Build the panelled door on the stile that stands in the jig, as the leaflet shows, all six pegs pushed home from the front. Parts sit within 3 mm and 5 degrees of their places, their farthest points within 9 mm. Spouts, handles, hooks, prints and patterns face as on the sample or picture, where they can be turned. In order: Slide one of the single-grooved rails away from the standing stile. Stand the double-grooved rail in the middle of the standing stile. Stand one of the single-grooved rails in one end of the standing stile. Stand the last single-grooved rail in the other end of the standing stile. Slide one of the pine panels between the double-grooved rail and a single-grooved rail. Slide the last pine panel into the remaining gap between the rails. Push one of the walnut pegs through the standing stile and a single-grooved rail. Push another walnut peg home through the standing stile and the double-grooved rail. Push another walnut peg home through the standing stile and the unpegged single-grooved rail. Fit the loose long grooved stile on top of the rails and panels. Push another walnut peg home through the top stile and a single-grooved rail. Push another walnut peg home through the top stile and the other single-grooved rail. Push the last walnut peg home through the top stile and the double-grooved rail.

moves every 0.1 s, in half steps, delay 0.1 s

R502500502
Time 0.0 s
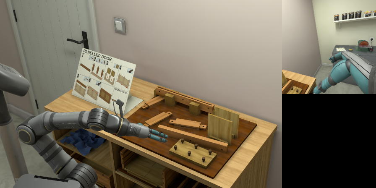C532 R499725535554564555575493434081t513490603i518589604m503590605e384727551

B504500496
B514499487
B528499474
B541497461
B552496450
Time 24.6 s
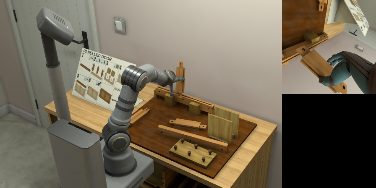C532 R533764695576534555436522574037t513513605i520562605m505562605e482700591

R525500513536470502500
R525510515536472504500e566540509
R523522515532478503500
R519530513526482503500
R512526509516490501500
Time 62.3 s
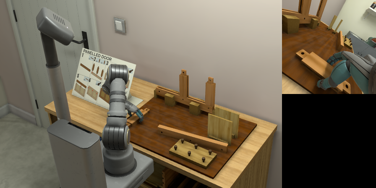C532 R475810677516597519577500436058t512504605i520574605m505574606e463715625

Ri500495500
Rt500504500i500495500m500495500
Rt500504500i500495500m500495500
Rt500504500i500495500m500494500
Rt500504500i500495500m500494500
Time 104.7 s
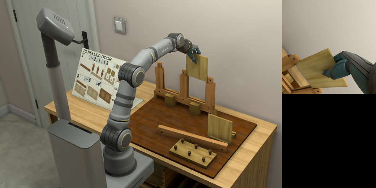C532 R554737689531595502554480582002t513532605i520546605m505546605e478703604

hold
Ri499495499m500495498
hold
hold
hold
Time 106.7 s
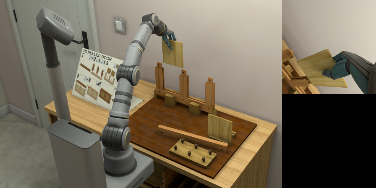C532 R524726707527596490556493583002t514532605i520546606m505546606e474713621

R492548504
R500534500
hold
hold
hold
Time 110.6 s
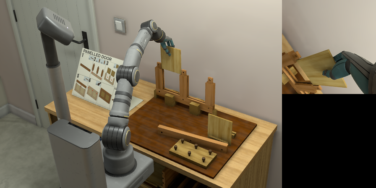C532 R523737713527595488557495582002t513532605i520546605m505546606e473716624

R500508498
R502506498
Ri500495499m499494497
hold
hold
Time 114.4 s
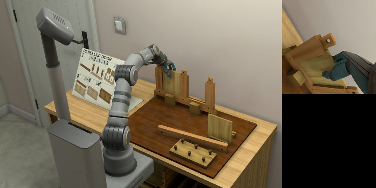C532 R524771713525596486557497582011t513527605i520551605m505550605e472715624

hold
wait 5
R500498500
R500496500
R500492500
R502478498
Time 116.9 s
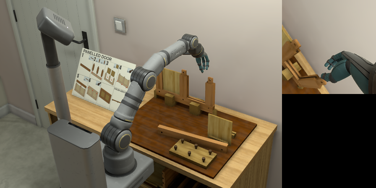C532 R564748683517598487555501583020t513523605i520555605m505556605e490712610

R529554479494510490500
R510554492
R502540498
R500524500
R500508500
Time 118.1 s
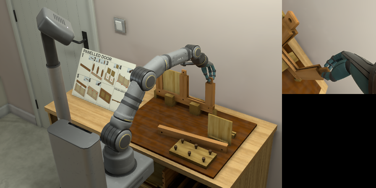C532 R570758679522596483560500580012t513527605i520552605m505552606e490712610

Rt500506500i500494500m500494500
Rt500507500i499494500m500494500
Rt500503499i499498499m500498499
Rt501511496i499496498m500497498
Rt502518493i498493497m500494496
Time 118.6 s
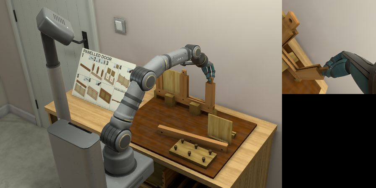C532 R570758679522596483560500580004t513531606i520547606m505547606e490712610

Rt502522490i498490496m499491495
Rt502520491
Ri498489496m499490495
hold
R502498498
R504498496
R504498494t502517493i497491496m500492496
R504498494t502514495i497492497m500493497
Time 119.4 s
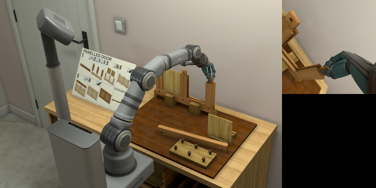C532 R570758679522596483560500580001t513534605i521547606m505547605e490712610

R502498494
hold
hold
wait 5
R498500498
hold
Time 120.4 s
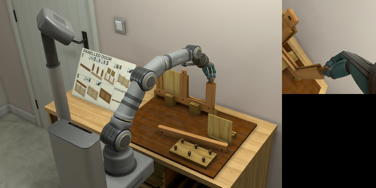C532 R571758678522596483560500580002t513533605i520547606m505547605e490712609

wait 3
Rt501508498i499496499m500497499
R500498498t501500500i500499500m500499500
Rt500499500i500501500m500501500
Rt500499500i500502500m500502500
Rt500499500i500503500m500503500
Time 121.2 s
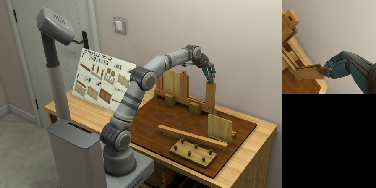C532 R570758678522596483560500580004t513531605i520548606m506548606e490711609

Rt500498500i500503500m500503500
Rt500492499i500507499m500507499
Rt500493499i500505499m500505499
hold
Rt500498500
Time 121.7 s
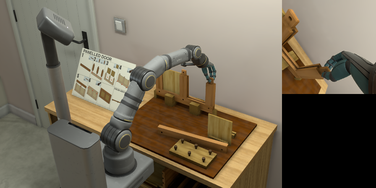C532 R570758678522596483560500580016t513525605i520554605m506554605e490711609

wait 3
R500498500
R500494500
R500484500
R500464494
R499440482
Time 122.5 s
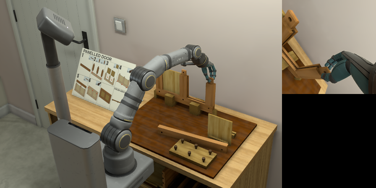C532 R570757678522596483560500580019t513523605i520555605m506555605e490711609

R494434454502500500500
R488450415
R483474383502500500500t500499500i500501501m500501501
R482492369502498500500
R486508367504498500500i500501500m500501500
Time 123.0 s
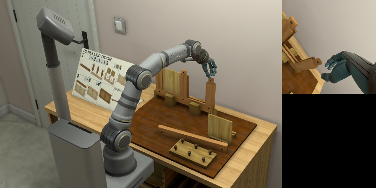C532 R568747666523596484560499580020t513523605i520555605m506555605e485704600

R494524368
R508546376504500500500t500499500i500501500m500501500
R521568389i500501500
R532588407504500502500t500499500i500501500m500501500
R538600422
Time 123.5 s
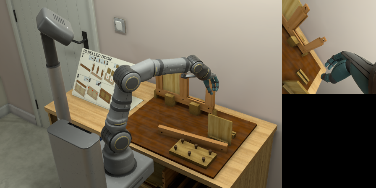C532 R568753639523596487559496581022t512522605i520557606m506557605e475697586

R533598439502500500500
R524584459
R513560479
R506534492500500500500
hold
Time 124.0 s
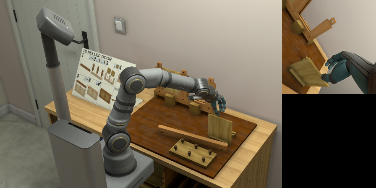C532 R574772627523597489559495580023t512522605i520557605m506557605e481699585

R500502500
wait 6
R500500502
hold
hold
R502500502
hold
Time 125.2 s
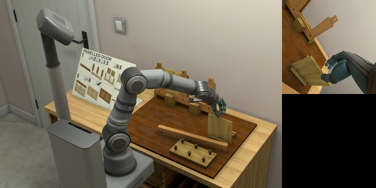C532 R574774626523597489559495580023t512522605i520557605m506557605e482699585

hold
R500518500
R500534500
R500550500
R502554500
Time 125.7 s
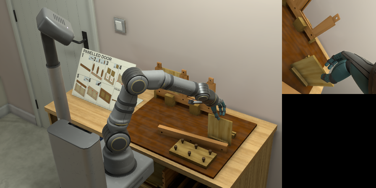C532 R574777627523597489559495580023t512522605i520557605m506557605e483700585

R500552500
R500546500
R500530500
R502516500t500504500i500497500m500497500
R500508502t500506500i500495500m500495500
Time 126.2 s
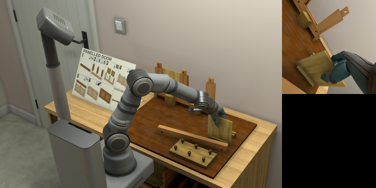C532 R574787626523597489559495580023t512522605i520557605m506557605e487702585

Ri500495500m500495500
R500502500t500505500i500495500m500495500
Rt500505500i500495500m500495500
Rt500505500i500495500m500495500
Rt500505500i500494500m500495500
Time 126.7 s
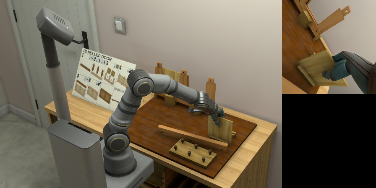C532 R574788627523597489559495580008t513530605i520550606m506550605e488702585

Rt500505500i500494500m500495500
R502496500t500501500i500496500m500499500
R502476500t501506498i499498499m499498499
R500450502t501511496i499497498m499497498
R495416514502496504500t501514495i498496497m499495497
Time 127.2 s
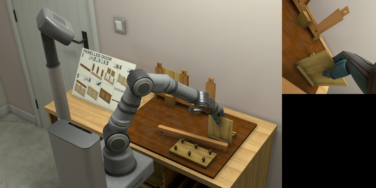C532 R574786626523597489559495580003t513531605i520546606m505547606e487702585

R489396526504494506500t501512495i499495497m500495497
R478396549505490512500t501512496i498493498m500494497
R467404569507488516500
R460414586507486518500
R458420594507486516500
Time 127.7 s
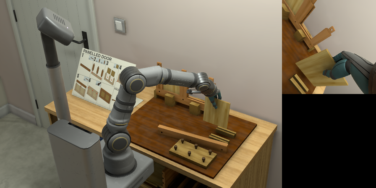C532 R570765636516598493555497584002t512533605i520546606m505547605e481699586

R458424598505490512500
R456426598504494508500
R453428600502498502500
R451430600500502498500
R451432604496506492500
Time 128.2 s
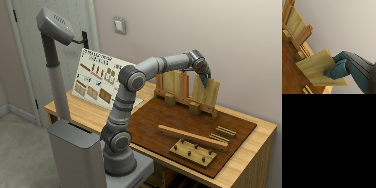C532 R560749656510599497550498587002t512532605i519546606m505547605e480699590

R451434604495510488500
R457440608493514484500
R467448607493516484500
R488466594493514486500
R505484574494510490500
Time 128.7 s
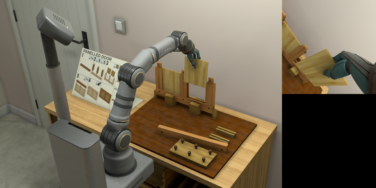C532 R551736679519598491557497582002t512532605i519546606m505547605e479702600

R510496542
R507500518500502496500
hold
hold
hold
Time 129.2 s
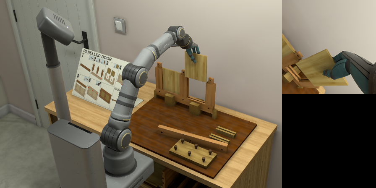C532 R552735686522597488559496580002t512532605i519546606m505547605e482707608

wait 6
R502498498
hold
hold
R510500508502500502500
R515504517504500504500
R519508521
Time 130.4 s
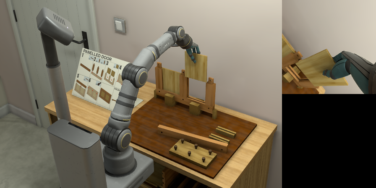C532 R552735686522597489559496580002t512532605i519546606m505547605e482707608

R517510519
R511506513
hold
hold
hold
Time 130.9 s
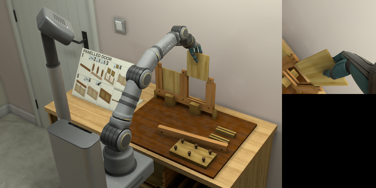C532 R555737690521597490559496580002t512532605i519546606m505547605e486711612

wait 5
R500502498500500502500
hold
R500506498
R502506500
R502508500
R502510500
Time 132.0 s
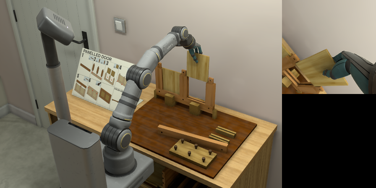C532 R555737690520598490559496580002t512532605i519546606m505547605e486711612

hold
hold
hold
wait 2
Rt500512496i499493497m499495498
hold
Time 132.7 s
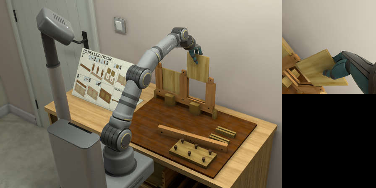C532 R555739690520598490559496580002t512532605i519546606m505547605e486711612

hold
R498514496502500496500
R496530494504500494500
R494550494
R496562496
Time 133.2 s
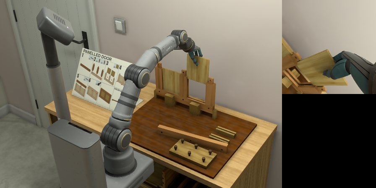C532 R555742690522597491559494580002t512532605i520546606m505547605e484709610

R498570500502500500500
R500572500
R500572500
R500572500
R500570500
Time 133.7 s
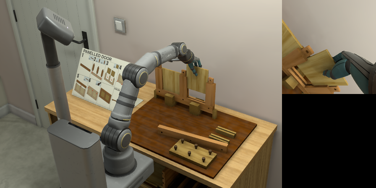C532 R554757690522597493559492580002t512532605i520546606m505547605e482707609

R500564498
R500552498
R500538498
R500528500
R500522500
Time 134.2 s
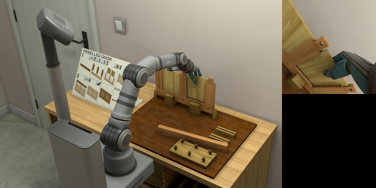C532 R554769689522597493559492580002t512532605i520546606m505547605e483708610

hold
R502506500
hold
hold
hold
hold
